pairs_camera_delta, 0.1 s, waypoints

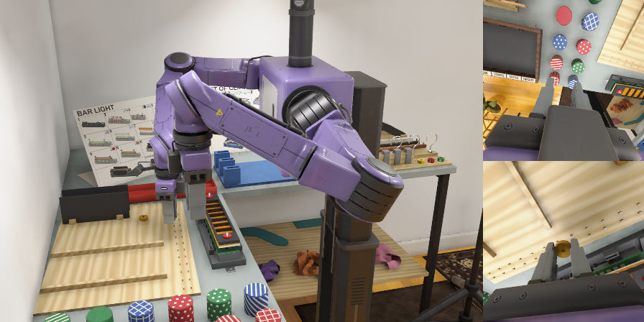R -198 155 1378, 1 93 36, 9 -36 93, 25. L -85 87 917, 1 93 36, -24 -35 91, 32. Base. Camera 1540, -1 -93 -36

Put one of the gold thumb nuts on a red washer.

R: position x=+80 y=-11 z=-58 rotation rx=-0.2 ry=-29.6 rz=-11.6 grip=-25 | L: position x=-1 y=+0 z=+1 rotation rx=-0.1 ry=+0.2 rz=-0.3 | base forward=+0 left=+0 turn_left=+0.0
